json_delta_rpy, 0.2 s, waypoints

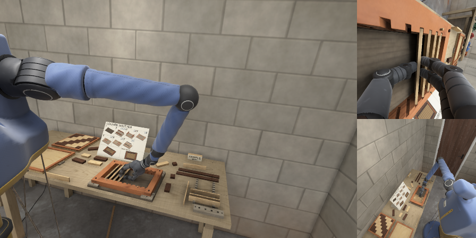R 382 -489 40, 26 71 -66, 24 61 76, 1, tips 0 -9 175, 15 15 178, -15 15 178. Base. Camera -637 -641 790, 94 -18 -29, -16 -98 9

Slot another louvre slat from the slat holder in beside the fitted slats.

{"arm": {"position": {"x": 0.9, "y": 0.2, "z": 0.4}, "rotation": {"roll": -0.1, "pitch": 0.0, "yaw": 0.0}, "grip": 0.00, "thumb": {"thumb_x": 0.0, "thumb_y": -1.1, "thumb_z": 0.0}, "index": {"index_x": 0.0, "index_y": 1.0, "index_z": 0.0}, "middle": {"middle_x": 0.0, "middle_y": 1.1, "middle_z": 0.0}}}
